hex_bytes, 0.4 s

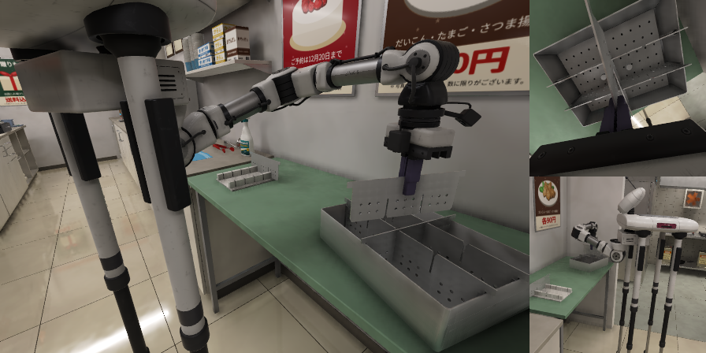R 272 190 440, 0 100 0, 18 0 -98, 2. Base. Camera 376, -1 33 94, 100 4 0

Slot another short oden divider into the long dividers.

970B33811813804663FFF800800800
